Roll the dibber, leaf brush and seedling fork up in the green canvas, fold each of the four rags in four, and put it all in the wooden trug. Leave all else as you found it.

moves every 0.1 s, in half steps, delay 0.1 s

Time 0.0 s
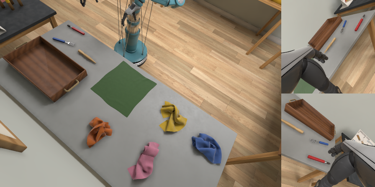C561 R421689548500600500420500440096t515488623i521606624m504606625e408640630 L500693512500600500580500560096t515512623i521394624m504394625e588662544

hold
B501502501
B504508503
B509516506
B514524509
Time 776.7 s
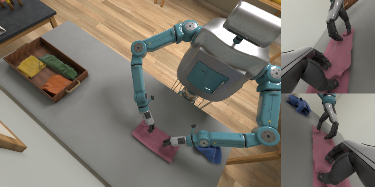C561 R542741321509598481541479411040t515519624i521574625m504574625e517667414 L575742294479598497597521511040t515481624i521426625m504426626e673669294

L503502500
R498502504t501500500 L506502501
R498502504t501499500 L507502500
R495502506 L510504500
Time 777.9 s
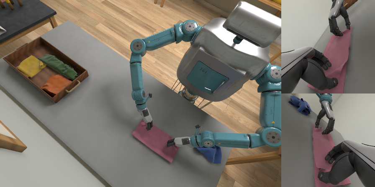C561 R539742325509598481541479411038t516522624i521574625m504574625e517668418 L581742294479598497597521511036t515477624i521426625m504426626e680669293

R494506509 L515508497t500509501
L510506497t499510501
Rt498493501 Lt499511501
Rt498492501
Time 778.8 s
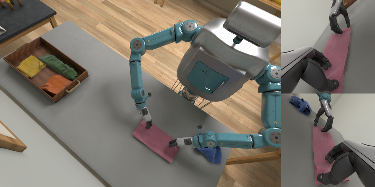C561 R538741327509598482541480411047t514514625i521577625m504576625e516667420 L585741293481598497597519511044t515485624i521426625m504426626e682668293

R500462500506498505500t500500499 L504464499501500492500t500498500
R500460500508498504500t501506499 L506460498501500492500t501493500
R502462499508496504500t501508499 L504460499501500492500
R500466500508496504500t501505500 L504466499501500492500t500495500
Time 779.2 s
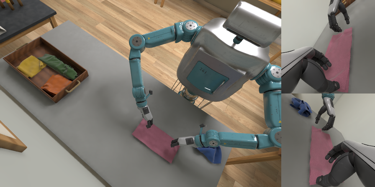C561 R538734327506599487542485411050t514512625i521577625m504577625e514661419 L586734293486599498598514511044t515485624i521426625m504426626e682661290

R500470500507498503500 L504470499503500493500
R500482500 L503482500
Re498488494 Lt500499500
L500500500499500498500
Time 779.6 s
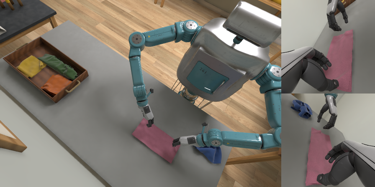C561 R538729327504599490544489411047t515516625i521577625m504577625e513657418 L587729293490599499599510512041t515481624i521426625m504426626e682655289

hold
hold
R512496489503492500500t500495500i500505500m500505500 L502480503502496499500t500499500m500501500
R521490475505484504500 L508458504500494497500t500494499i500503500m500502499e509474496
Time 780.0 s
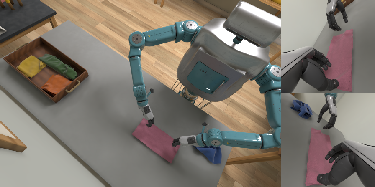C561 R538729327504599490544489411047t515516625i521577625m504577625e513655418 L587729293491600498599509512040t515481624i521426625m504426626e682655289

R529486464505478504500t500496500 L515442507500492497500t500498500i500502500m500502500e515464494
R531486460506476505500 L519438509502490496500t500497500m500502500
R531492460508476504500t500498500i500503500m500503500 L524434512501488494500t501493499i500504499m500503499
R531494458505476504500i500502500 L528430512501486494500t500498500i500501500m500501500
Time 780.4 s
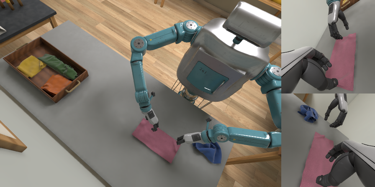C561 R544726320502600495558495419056t515512625i521582625m504582625e516656409 L590717295493600499598507518035t515478624i521428625m504428625e685649288

R532502462505478504500 L537432513503486493500t500501500
R529506464504482502500 L542436514503488493500
R524510468502486503500 L547442513501490494500
R520512470501488502500 L547448513502490496500
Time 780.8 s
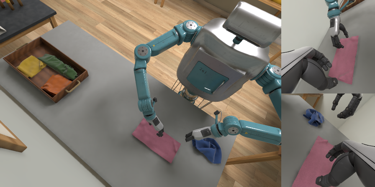C561 R550727313501600499569499428059t515510625i521584625m504584625e521658397 L598703297497600499596503528033t515477624i521429625m504429625e692642288

R517514475501488502500 L545458512502492496500e537470507
R512514482501490502500 L539466509502494496500
R507510490 L524480505500496497500
hold
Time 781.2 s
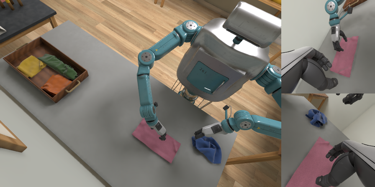C561 R553729308500600500575500434059t515510625i521584625m504584625e527661390 L607695300499600500594501533033t515477624i521429625m504429625e700636289

hold
L498502501
hold
R498498501
R495498504 B500500502
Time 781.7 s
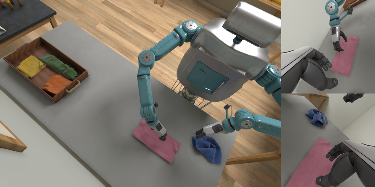C561 R554730308500600500575500434059t515510625i521584625m504584625e527661389 L607694300500600500594500533033t515477624i521429625m504429625e701636290

R492500506 L500500500 B500500504
R490500507500502500500 B500500506
R488500511500504500500 B500500508
R485500513500506500500 B500500511
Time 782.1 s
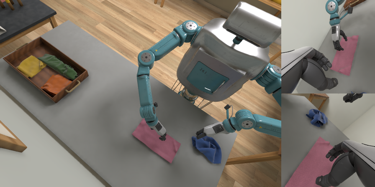C561 R553729308500600500575500434059t515510625i521584625m504584625e527661389 L608694300500600500594500534033t515477624i521429625m504429625e702636290

R483500517500506500500e486490515 B500500513
R481500518500506500500 B500500514
R477500520500506500500 B500500515
R475502524500506500500 B500500517
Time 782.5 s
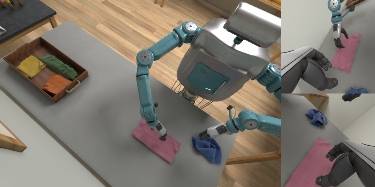C561 R553729308499600500575500434059t515510625i521584625m504584625e524659389 L613694298500600500593500538033t515477624i521429625m504429625e707636293

R471500525500508500500 B500500519
R472500527500508500500 B500500520
R471500529502508499500 B500500521
R467502531502510499500 B500500522
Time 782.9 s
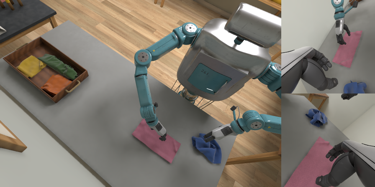C561 R553729308499600500575500434059t515510625i521584625m504584625e521659388 L619694297500600500590500543033t515477624i521429625m504429625e713636296

R466500530500510500500 B500500523
R467500531500510500500 B500500523
R465500533500510500500e478488536 B500500523
R465500533500510500500 B500500523
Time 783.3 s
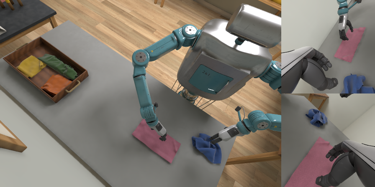C561 R554729308500600500575500434059t515510625i521584625m504584625e518658387 L627694295500600500587500549033t515477624i521429625m504429625e721636301

R464500532500510500500 B500500524
R466500532500510500500 B500500524
R466500532500510500500 B500500523
R467500530500510500500 B500500522
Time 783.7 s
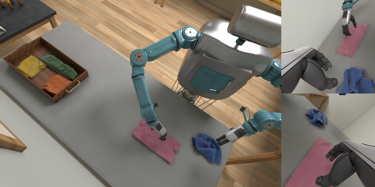C561 R554730308500600500575500434059t515510625i521584625m504584625e515656386 L635694294500600500583500555033t515477624i521429625m504429625e729636307

R468500529502508499500 B500500522
R470500528502508499500 B500500521
R470500525500508500500 B500500519
R474500523500508500500 B500500518
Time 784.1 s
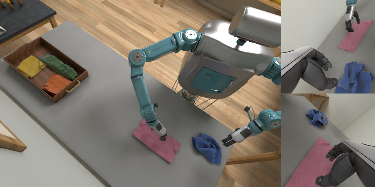C561 R554729308500600501575500434059t515510625i521584625m504584625e513655385 L643694294500600500580500561033t515477624i521429625m504429625e735636313

R475500522500506500500 B500500517
R479500521500506500500e490488522 B500500515
R480500518500506500500 B500500513
R483500515500504500500 B500500512
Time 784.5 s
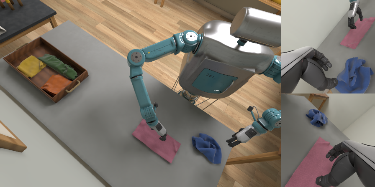C561 R554730308500600500575500434059t515510625i521584625m504584625e512654384 L649694294500600500576500565033t515477624i521429625m504429625e740636318

R485502514500504500500 B500500510
R488500511 B500500508
R492500508500502500500 B500500505
R495500503 B500500503
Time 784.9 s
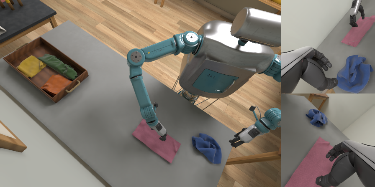C561 R554730308500600500575500434059t515510625i521584625m504584625e511653383 L653694295500600500574500567033t515477624i521429625m504429625e743636321

hold
R500500500
hold
hold
hold
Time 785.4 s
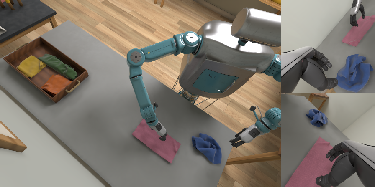C561 R553730308500600500575500434059t515510625i521584625m504584625e511653383 L653694295500600500574500567033t515477624i521429625m504429625e743636322

E491500
E468500
E441500
E425500
E432500
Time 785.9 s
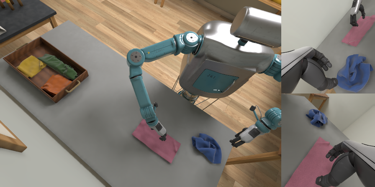C561 R554730308500600500575500434059t515510625i521584625m504584625e511653383 L653694295500600500574500567033t515477624i521429625m504429625e743636322

E456500
hold
hold
hold
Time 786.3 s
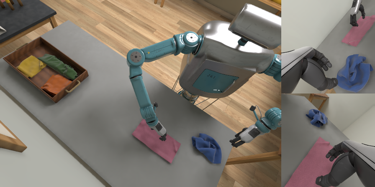C561 R554730308500600500575500434059t515510625i521584625m504584625e511653383 L653694295500600500574500567033t515477624i521429625m504429625e743636322

hold
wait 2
R503508491500496500500
R508514483500492500500
R511520476500490500500
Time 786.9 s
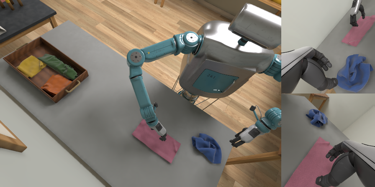C561 R554730307500600500576500435059t515510625i521584625m504584625e512653382 L653694295500600500574500567033t515477624i521429625m504429625e743636322

R511522473500488500500
R510522475500488500500
R507516478500490500500
R504510488
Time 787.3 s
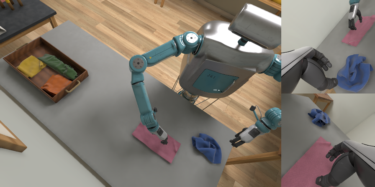C561 R556734302500600500581500442059t515510625i521584625m504584625e515657376 L653694295500600500574500567033t515477624i521429625m504429625e743636322

hold
hold
R500500500
hold
R500506500
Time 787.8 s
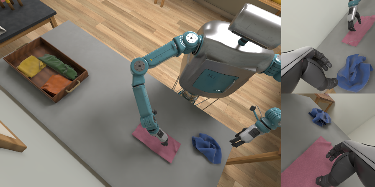C561 R557736300500600500582500443059t515510625i521584625m504584625e517658374 L653694295500600500574500567033t515477624i521429625m504429625e743636322

R500518500
R500526500
R500530500
R500524500498500501500
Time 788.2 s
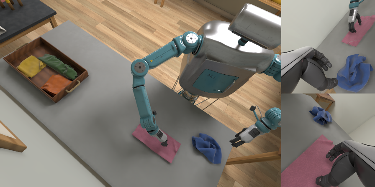C561 R557739300500600500582500443059t515510625i521584625m504584625e518660373 L653694295500600500574500567033t515477624i521429625m504429625e743636322

hold
hold
hold
R500502500
R500506500
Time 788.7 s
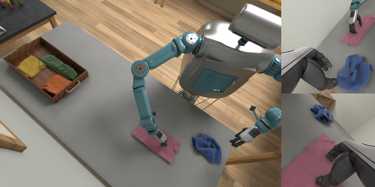C561 R557742300500600500582500443059t515510625i521584625m504584625e518662373 L653694295500600500574500567033t515477624i521429625m504429625e743636322

R500508500
R500508500
R500508500
R500510500
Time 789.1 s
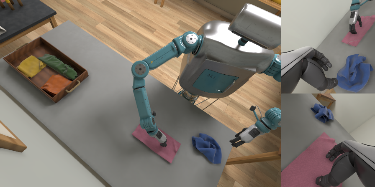C561 R557743300500600499582500443059t515510625i521584625m504584625e519663373 L653694295500600500574500567033t515477624i521429625m504429625e743636322

Rt500503500i500498500m500499500
Rt501509500i500495500m500497500
Rt501516499i500491500m500495500
Rt501518498i500490499m500495499
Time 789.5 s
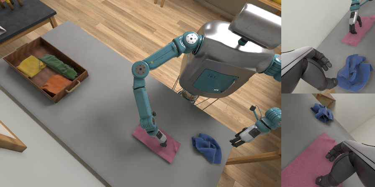C561 R557743300500600499582500443056t515511625i521581625m504583625e519663373 L653694295500600500574500567033t515477624i521429625m504429625e743636322

Rt501517498i500490499m500494500
Ri500492499m500493500
Rt500507499i500493499m500494500
Rt500502500i500495500m500495500
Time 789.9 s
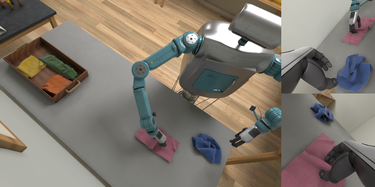C561 R557743300500600499582500443030t516528623i521572625m504575624e519663373 L653694295500600500574500567033t515477624i521429625m504429625e743636322

Rm500496500
Rt500499501
Rt500503500i500496500m500497500
R498510504t500505499i500495499m500497500
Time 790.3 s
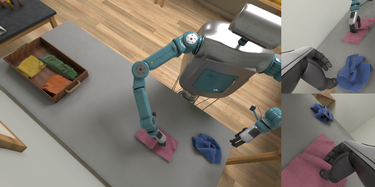C561 R557743300500600499582499443025t516529623i521568625m504570624e519663373 L653694295500600500574500567033t515477624i521429625m504429625e743636322

Rt500509498i500492499m500495500
Rt501510497i500492498m500495499
R499508503
Rt500506499i500495499m500497500
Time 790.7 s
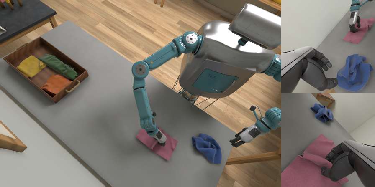C561 R557743300500600499582499443010t516538621i521561623m504565623e519663373 L653694295500600500574500567033t515477624i521429625m504429625e743636322

hold
R498508501i500497500m500498501
Rt500504499i500496499m500498500
R498510504i500496499m500497500
